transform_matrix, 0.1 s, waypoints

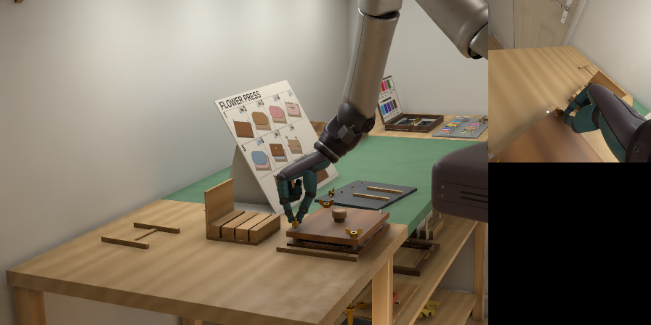R 532 46 62, -8 19 -98, 71 70 8, 0, tips 16 39 124, 16 53 125, 7 45 62, -11 43 56, -22 42 51. Base. Camera -477 1111 505, 72 -66 -22, -68 -73 -4
matrix: -0.699 0.711 -0.077 0.532 0.689 0.699 0.194 0.046 0.191 0.083 -0.978 0.062; gripper: 0.000; thumb: 0.016 0.039 0.124; index: 0.016 0.053 0.125; middle: 0.007 0.045 0.062; ring: -0.011 0.043 0.056; little: -0.022 0.042 0.051
base: 0.000 0.000 0.000

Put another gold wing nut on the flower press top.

matrix: -0.704 0.709 -0.047 0.529 0.693 0.700 0.173 0.049 0.156 0.089 -0.984 0.061; thumb: 0.017 0.046 0.122; index: 0.018 0.046 0.123; middle: 0.007 0.044 0.063; ring: -0.010 0.043 0.056; little: -0.021 0.041 0.052
